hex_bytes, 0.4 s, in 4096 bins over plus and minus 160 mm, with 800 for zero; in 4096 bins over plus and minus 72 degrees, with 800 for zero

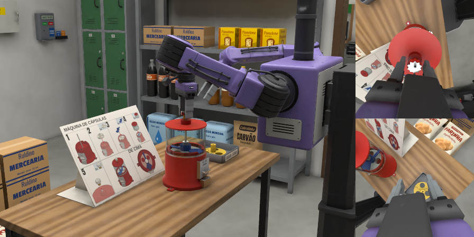R 116 374 1861, -54 82 -19, -32 0 95, 60. L 30 384 1584, 0 100 0, 39 0 -92, 47. Base. Camera 1420, 0 25 97, 100 0 0

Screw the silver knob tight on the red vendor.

8008008008008008005D07FB8037FD8037FC3127F6800800800
